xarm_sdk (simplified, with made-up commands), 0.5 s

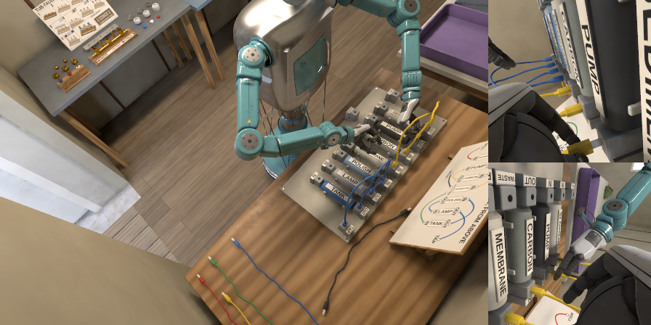R 522 -121 167, 78 13 -61, -16 99 1, 18, tips 15 24 124, 15 70 125, 7 44 74. L 602 59 96, 85 -20 -49, 19 98 -6, 3, tips 15 -34 124, 16 -59 126, 6 -45 62. Base. Camera 678 -722 1147, -45 22 -87, 71 68 -20
right.set_servo_cartesian([521.6, -120.9, 166.9, 178.8, 52.0, -171.9])
right.set_gripper_position(158)
right.move_thumb(14.9, 24.1, 124.4)
right.move_index(15.3, 70.1, 125.2)
right.move_middle(6.6, 43.6, 73.8)
left.set_servo_cartesian([602.1, 58.9, 95.9, -172.5, 60.5, 175.5])
left.set_gripper_position(23)
left.move_thumb(14.7, -34.4, 124.0)
left.move_index(16.1, -59.0, 125.7)
left.move_middle(6.5, -45.0, 62.5)
base.move(0.0, 0.0, 0.0)

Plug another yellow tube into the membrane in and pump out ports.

right.set_gripper_position(159)
right.move_thumb(14.9, 24.2, 124.4)
right.move_index(15.1, 69.8, 125.2)
right.move_middle(6.5, 43.7, 73.9)
left.set_servo_cartesian([601.8, 61.3, 83.6, -172.5, 60.5, 175.5])
left.set_gripper_position(0)
left.move_thumb(18.2, -50.5, 119.0)
left.move_index(18.7, -41.7, 118.8)
left.move_middle(6.4, -45.1, 63.3)
base.move(0.0, -0.1, 0.0)
